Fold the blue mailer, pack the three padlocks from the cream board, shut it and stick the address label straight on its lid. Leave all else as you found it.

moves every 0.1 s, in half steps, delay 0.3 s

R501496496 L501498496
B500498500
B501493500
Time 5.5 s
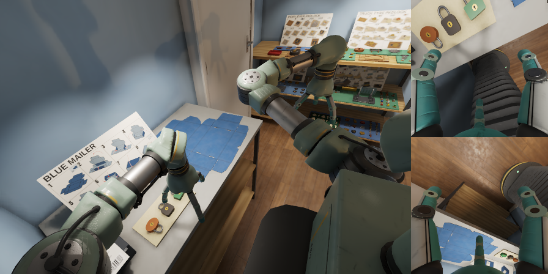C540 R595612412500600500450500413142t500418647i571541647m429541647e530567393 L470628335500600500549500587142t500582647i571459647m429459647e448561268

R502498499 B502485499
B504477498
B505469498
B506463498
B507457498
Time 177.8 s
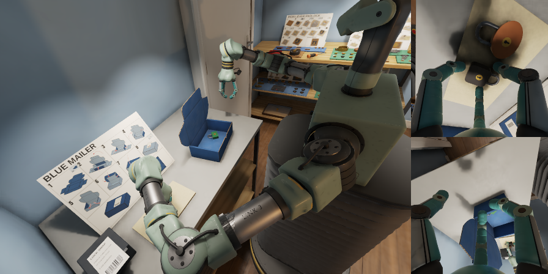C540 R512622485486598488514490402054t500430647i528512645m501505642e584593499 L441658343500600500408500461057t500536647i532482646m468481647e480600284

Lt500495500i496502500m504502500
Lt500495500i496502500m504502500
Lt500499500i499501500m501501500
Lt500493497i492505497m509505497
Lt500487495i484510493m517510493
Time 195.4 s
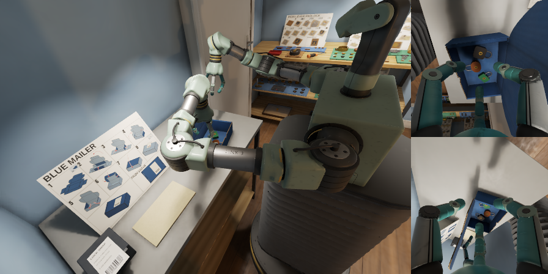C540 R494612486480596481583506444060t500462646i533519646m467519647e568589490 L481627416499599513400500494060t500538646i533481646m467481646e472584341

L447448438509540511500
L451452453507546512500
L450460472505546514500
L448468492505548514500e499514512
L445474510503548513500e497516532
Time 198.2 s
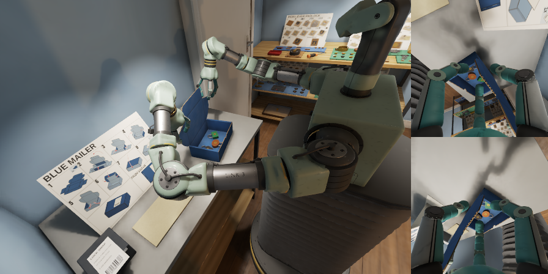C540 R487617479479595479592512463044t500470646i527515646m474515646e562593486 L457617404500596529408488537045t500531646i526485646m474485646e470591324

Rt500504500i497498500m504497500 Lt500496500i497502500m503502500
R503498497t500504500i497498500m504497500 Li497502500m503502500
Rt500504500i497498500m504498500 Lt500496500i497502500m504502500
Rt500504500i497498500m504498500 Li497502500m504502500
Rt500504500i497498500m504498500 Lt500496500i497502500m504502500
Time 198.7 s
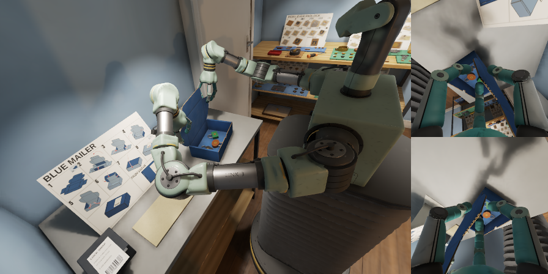C540 R486619477479595479592512463033t500476646i523513646m480511647e561595485 L458620406500596530408488537034t500525646i522487646m478487646e470593326

Rt500504500i497498500m504498500 L502496499500498500500t500496500i496502500m504502500
R504496499500504500500t500504500i497498500m504498500 L502496499501494498500m504502500
R507496498500510500500t500504500i496498500m504497500 L507496498501488498500t500496500i496502500m504502500
R512496495498522499500t500504500m504497500 L511498497503476497500t500496500i496502500m504502500
R517498490494534498500t500504500i496498500m504497500 L518498496504464495500m504503500
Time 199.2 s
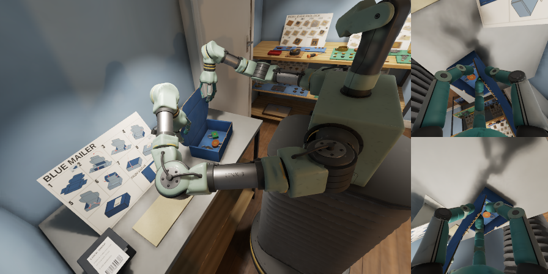C540 R486619477479595479592512463020t500482646i518510646m486508647e561595485 L458620406500596530408488537022t500519646i517490646m484490646e470593326

R520498487493544496500t500504501i496498501m505498500 L522498496504456493500t500496500i496502500m504503500
R521496485491550495500t500504500m505498500 L524496496502452492500t500496500i496502500m504503500
R519496484491550495500t500499500i496498500m505497500 L526496497503450490500m504502500
R519496482491550495500i495497499m505496499 L525496499503450490500t500501500i496502500m504503500
R517498482493550496500i495497499 L525496501503450490500i496502500m504503500
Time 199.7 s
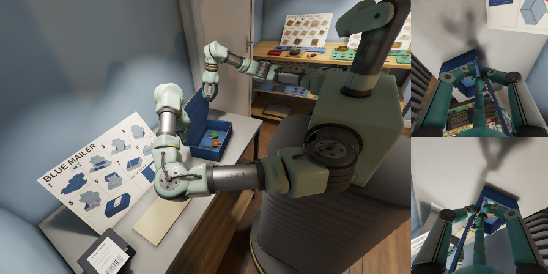C540 R488619475476595481582509443009t500487647i513507647m491506647e565596488 L461620406496595531401491514011t500514646i512493646m489494647e470591323

R515498481493552496500i495498500 L524498502502450492500m505504500
R514498479493552496500i496498500e509498506 L524498504502450492500i496503500e501490511
R512496478493550496500i495498500e507498504 L523498506502448492500i496503500
R511496476493550496500t500508497i493496496m506496496 L525498509503450490500i495503500
R509496475493550496500t500520490i479489485m520488485 L522496510503450490500t500487494i486507491m515509490
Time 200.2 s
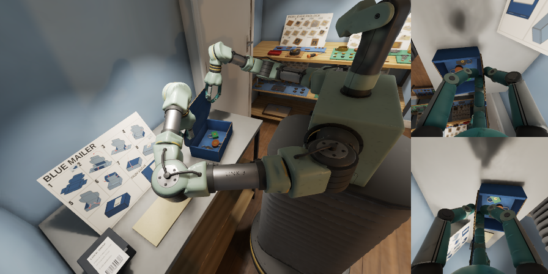C540 R491619473473595485560504420005t500483648i509505647m495504647e569595491 L464619406491595530402496483007t500517647i508495647m494495647e470588322

R509496474491550495500t500530482i469483471m531482471 L524496513502450492500t500475486i474514477m527516476
R507496473491550495500t500532479i466482467m533481466 L524496513502450492500t500467479i466518465m535520464
R505496474493550496500 L523496515502448492500t500471481i467514468
R504496472493550496500 L522496516502448492500i467513470m532519467
R500496469495550496500i466486470m532481468 L521496520502450492500
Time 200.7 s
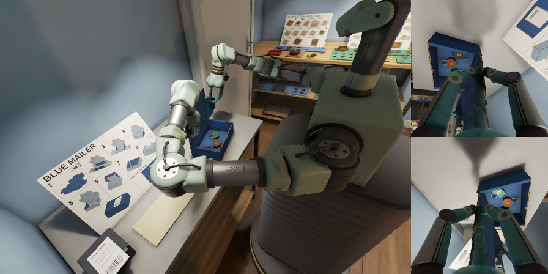C540 R493619469471595490528498404000t500487646i507499645m498502645e571593492 L468620408486595528413502450000t500514646i506502645m497498646e470584324

R497496466495552496500 L520496524502450494500
R492496461497550497500 L522496533499450496500
R489496458501548496500 L521496539497452497500
R489498466501534496500m533482467 L516496531496466499500
hold
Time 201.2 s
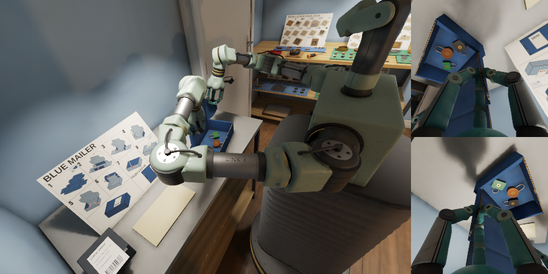C540 R493619464472596497489494401000t500487646i506499645m497501645e570587492 L472619411481596522439506421000t500514646i506502645m497499645e471576330

R497498487
hold
Lm534517466
L503498503
L503498503500502500500
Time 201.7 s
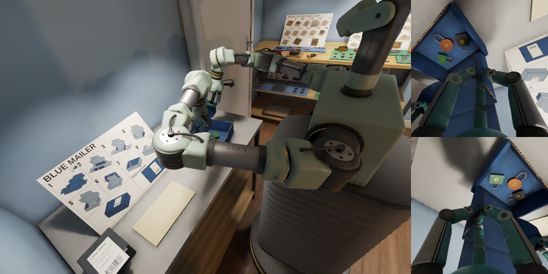C540 R491619461473596503473495404000t500487646i505500645m496500646e567583490 L473619415479596517453505412000t500514646i505501645m496500646e472572336

R503498497499492502500t500515492i482491487m519490486 L502496499500508500500t500485492i482508487m520510486
R505496505499482502500t500501500i499500500m501500500 L499496489502518501500t500499500i499500500m501500500
R508496515497474503500t500499500i501501500m499501500e510528509 L493494479504528501500t500502500i501499500m499499500
R511494522497468503500t500498500i502501500m498501500e514532510 L490494475504532501500t500502500i502499500m498499499e494526476
R510492525497468503500t500497499i503501499m498501499 L486490474506532500500t500503499i503499499m498499498e492534461
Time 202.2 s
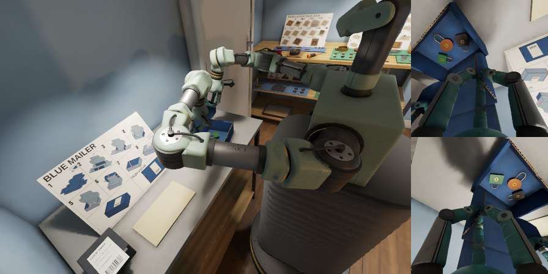C540 R492619461473596502476495403000t500486646i506501645m495500646e567584490 L473619415479596518450505413001t500514646i505500645m495500647e472572336

R507488527497470503500t500493499i509506500m491506499 L485486473506530500500t500507499i510493500m491494499e494530463
R506478524497476503500t500491499i510508501m489508500 L486474475506524500500t500509499i510492501m489492500e495522465
R505464520497484503500t500491499 L489456480504516499500t500509500i509492502m490492501
R503446513498490501500t500496500i505505501m494505501 L488442482503510497500t500504501i505495502
R502432507498494499500t500501501 L485434479504504493500t500498501i502497501
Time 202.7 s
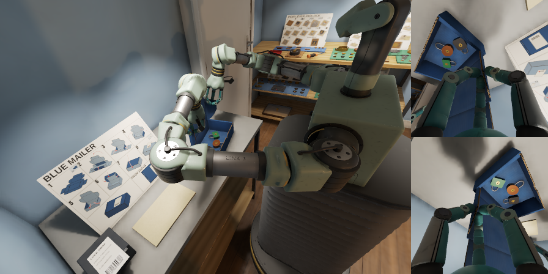C540 R493618465471596495494493400012t500479646i511504645m490503646e570587492 L471618411483596524435508424013t500521646i511497645m490496645e470576329

R498416491505492497500t500505501 L474444468506502487500t500495500
R494404469512488493500t500505500 L459462452509500482500t500494500
R487396449519484491500m500501500 L446488446512498478500
R476398435524484490500 L441512451513498476500i500499500
R461410429522486489500t500501500 L441530467510498480500
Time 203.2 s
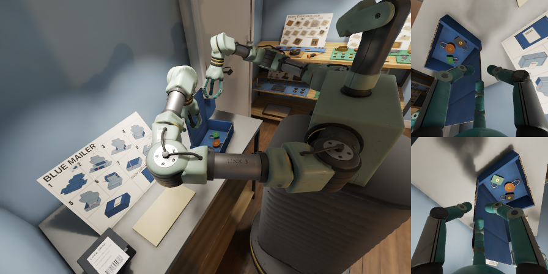C540 R493607467472596492502492400027t500476647i518510646m482510647e570582492 L467608406489595528431513429027t500524646i518490647m482490647e471574324

R444426431519490491500 L448544486507500483500
R433442434514494494500 L463542500505500489500
R426454438512496495500 L478530504
R433468449509498498500 L493512504
R449490465509498498500
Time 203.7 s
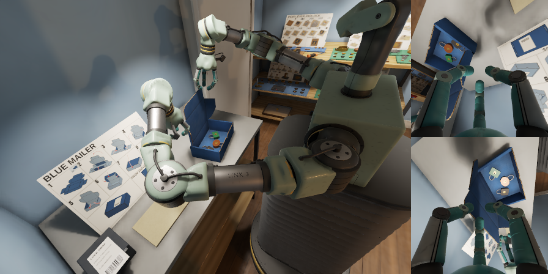C540 R486589455479598503511505401025t500479646i518510646m482511647e559562479 L456612399502594535435528429026t500521646i518489647m482490647e470580315

R470502481
hold
R496504499
Re489516493
hold
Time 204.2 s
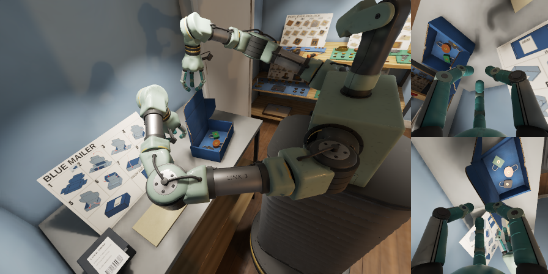C540 R474585446481598508513511401025t500479646i518510646m482511647e547555462 L454615399504593536435530430026t500521646i518489647m482490647e470583315

hold
hold
hold
hold
hold
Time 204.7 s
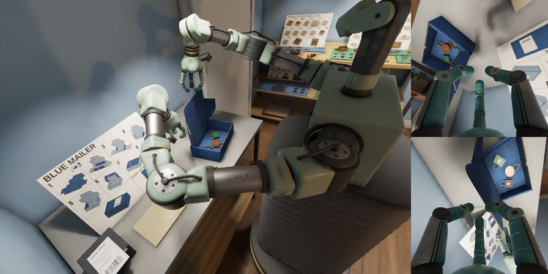C540 R473586446481598508513511401025t500479646i518510646m482511647e546557461 L454615400504593536435529430026t500521646i518489647m482490647e470583315

R505496504 L504496501
hold
R505496504 L506494502
hold
L504496501
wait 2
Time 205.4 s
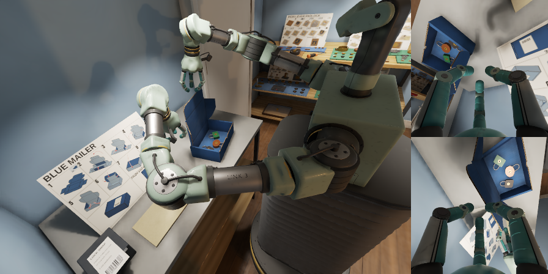C540 R473586447481598508513511401025t500479646i518510646m482511647e546557462 L454614400504593536435529430026t500521646i518489647m482490647e470583315

R509504498t500508500i493496500m507496500
R511512497t500503499i496498498m504497498
R513518497t500512495i484491492m516490492
R514520495t500504500i496498500m504497500
R513520497t500502501i500500502m501500502
R516518496499502502500t500499503i503502504m498502504
R521514493t500501500i499500500m502499500
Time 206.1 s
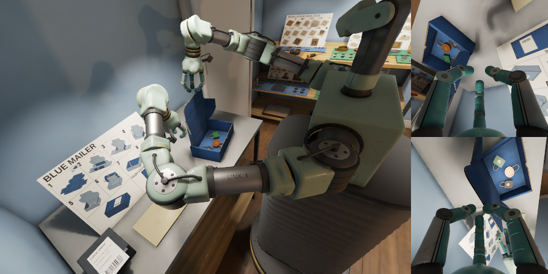C540 R474588446481598508513511401006t500487644i509505643m491505643e547559464 L454614400504593536435529430026t500521646i518489647m482490647e470583315

R528512489t500513493i484491490m516491489 L504496501
R534512489t500502500i499499500m501500500
R537512487t500505498i494496497m507496496
R534518489499500502500t500499501i501501501m501501500
R530526489501500504500t500502499i498499499m504499498
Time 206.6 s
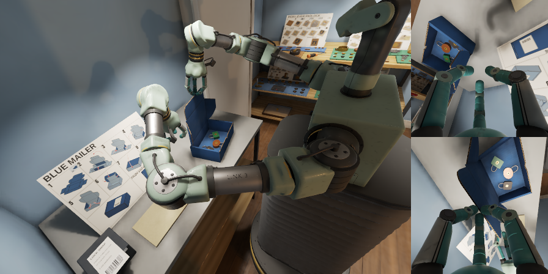C540 R477592445480598508512511401000t500492644i506503643m494503644e549560468 L454614400504593536435529430026t500521646i518489647m482490647e470583315

R522536494504500509500
R515546498505500512500
R506560500507500512500
R499572504507500512500m504500499
R495578505505500514500
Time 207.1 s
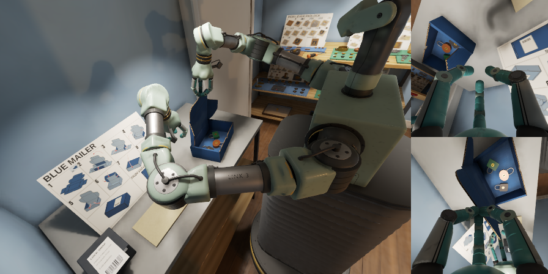C540 R483593442476597510512513402000t500491645i506503643m493502644e553562473 L455614400504593536435529430026t500521646i518489647m482490647e470583316

R495566505506500516500
R499558502506500516500
R499554502506500516500e501572513
R495554503506500516500e501574511
R490554506508500517500t500502499i495497497m504498498
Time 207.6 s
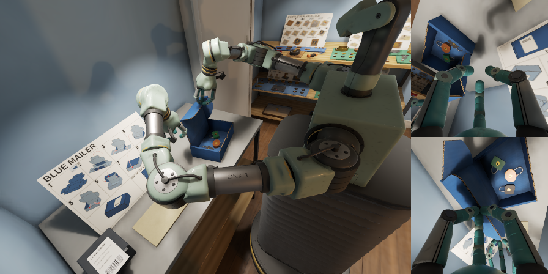C540 R482605443467593514510518402001t500492645i509505645m493503644e554573478 L454615400504593535435529430026t500521646i518489647m482490647e470583316

R483554508507500519500t500503499i494497497m505497498
R481550509509500521500t500504498i493496496m506497497
R485542508509500521500
R495528503507500519500t500504498i493496496m507496496
R516510494t500505498i492495496m508495495
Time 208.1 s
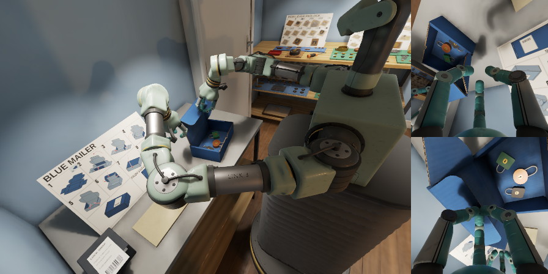C540 R481615444457589518508524403000t500492644i508505645m494503644e554583479 L454614400504593536435529430026t500521646i518489647m482490647e470583315

R522500494t500506498i491495495m509495495
R518496495t500507497i490495494m510494494
Rt500497502i503502502m497502502
hold
Rm497502502
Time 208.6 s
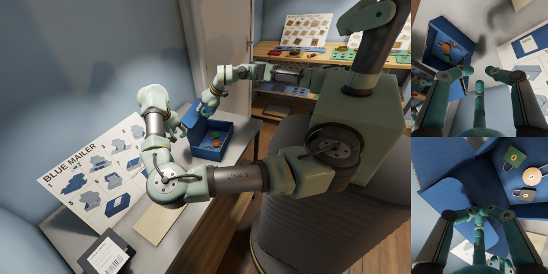C540 R480619444448583522505528404000t500492645i506503644m494503644e556590481 L454614400504593536435529430026t500521646i518489647m482490647e470583315

R502498501
R504496499t500497502m498501501
R512494495
R525488492499500498500m498501501
R545480494493500494500t500497501
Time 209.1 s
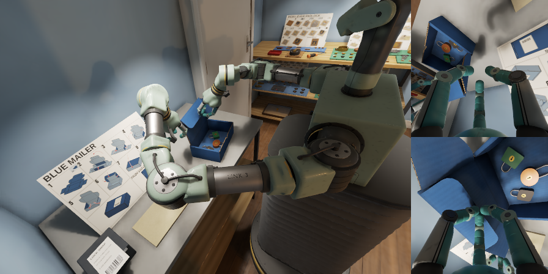C540 R481619444448583522505528404003t500491646i509505646m492504646e556590481 L454614400504593536435529430026t500521646i518489647m482490647e470583315

R566470501486502492500
R584462519474502489500m501500500
R592456542462504486500m501500500
R593456563457506482500e596490566
R584460581454508479500t500501500e599500562 Le500500506
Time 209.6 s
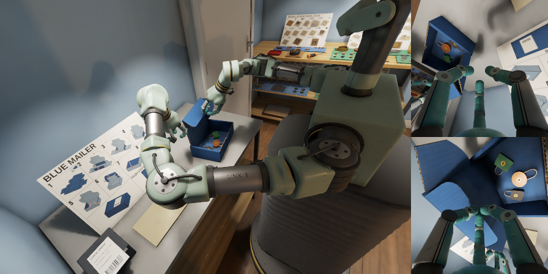C540 R488616443450585518505524403006t500489647i509505646m490505647e559586483 L454614400504593536435530430026t500521646i518489647m482490647e470583315

R565470605457506476500e594508551
R545480624457506474500e578510540 Le500502508
R526488640460504472500
R504496636463504475500
R469508614470504479500
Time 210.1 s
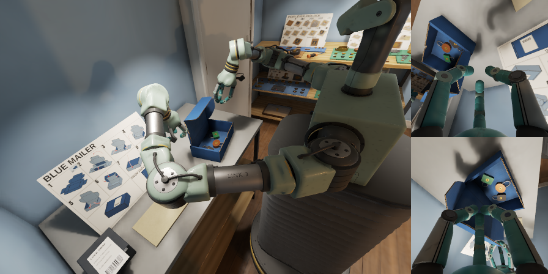C540 R504610457463593495503496400005t500489647i509505646m491505647e577583496 L454614400504593536435529430026t500521646i518489647m482490647e470583315

R436518584479502486500
R409528558488500492500
R407530539493500496500
R435522519
R467512508
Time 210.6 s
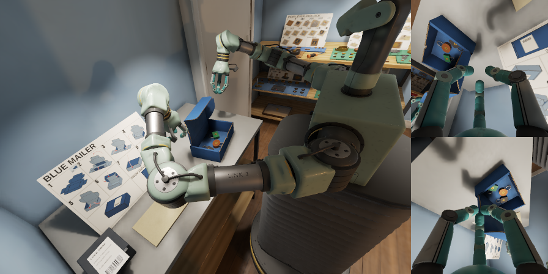C540 R498611481477594473498472404005t500489647i509505646m491505647e577584496 L454614400504593535435529430026t500521646i518489647m482490647e470583315

hold
hold
hold
R501498498500500500500
hold
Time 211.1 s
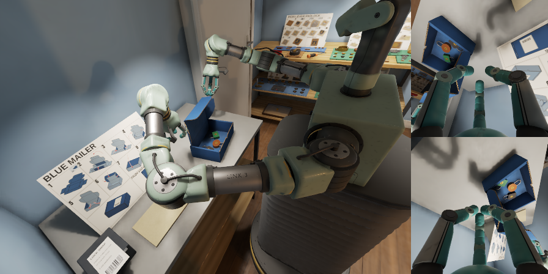C540 R490614484478593472498471404005t500489647i509505646m491505647e569584491 L454614400504593536435529430026t500521646i518489647m482490647e470583315

R498498493t500495500i505503501m495503500 L505498505t500506500i506497500m495497500
R488496474t500486500i512507501m487507500 L512498526t500507500m494496500
R477496456t500484500i514508500m485508500 L521498545500502500500i506497500
R472496445 L525498559
R472498443 L527500559
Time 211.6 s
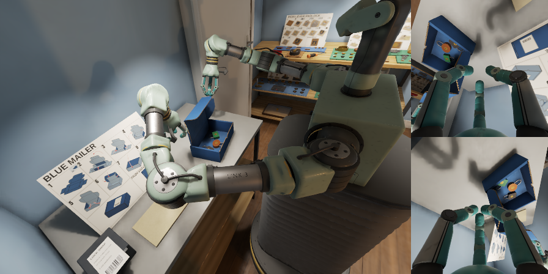C540 R489615483478593472498471404009t500487647i511506647m490506647e568584491 L454614401504593536435529430030t500524646i520488647m480489647e470583315

R480498443 L529500554
R491500448i502501500m499501500 L532502544499500502500
R508504455501500504500 L538504527501500504500
R525510463502500507500i501503501 L543510510502500507500i500497500
R537516471504500509500i501504501 L545514496504500509500
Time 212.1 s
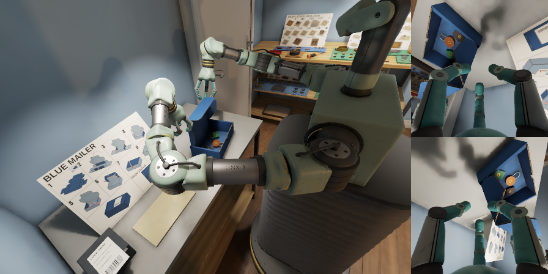C540 R484614473478593472498471404038t500472647i523512646m476514647e564584488 L459615411504593535435529430039t500528646i524488646m476486647e470582324

R542518476503500511500i501505501 L545518487506500510500
R541522478505500512500i501506501 L545520485507500512500i500494501
R541524480505502514500i501507501 L544524485507500512500
R541524480505502514500i501507501e542548520 L544524485506500514500i500493502
R540526482505500514500 L542528484506500514500i501492502
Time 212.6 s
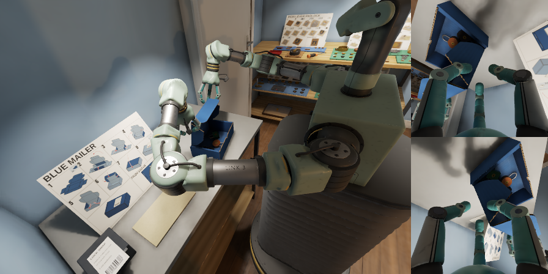C540 R490618467473593475500473404038t500472647i524511646m476514647e571589492 L467618412499593537433527431039t500528646i524490645m476486647e470584323

R540528482505500514500i501508502 L542528484506500514500i501492502
R538530481506500514500i502508502 L540530484506500514500
R538530481506500516500 L540532484506500514500i502492502
R536530483506500516500 L539532486506500514500i502492502
R536532483506500516500 L539532486506500514500i502492502
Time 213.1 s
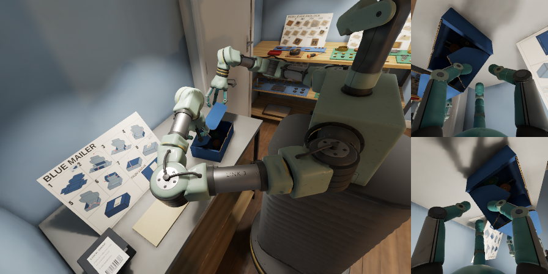C540 R496622464465591478501477403038t500472647i523513646m476514647e578596496 L474622410490591541430523432039t500528646i523488646m476486647e470587319

R534532482506500516500i502507502 L537534485506500514500i502491502
R533536484506500516500i502507501 L535534487508500517500i503492501
R529534485505500514500 L530532488506498514500
R521524491504500509500 L521522491506498510500
R512512493 Li501496500
